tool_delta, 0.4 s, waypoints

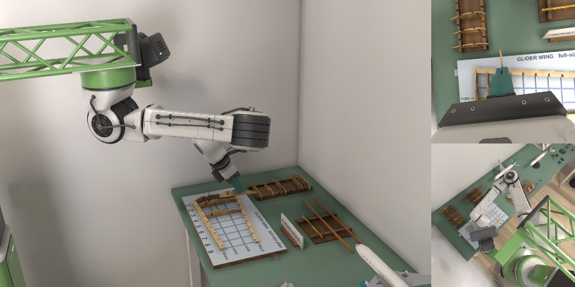R 45 745 1345, 45 88 18, 37 0 -93, 2. Base. Camera 841, -2 39 92, 100 5 0

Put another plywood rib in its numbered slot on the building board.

R432545488495517508498 B500500500
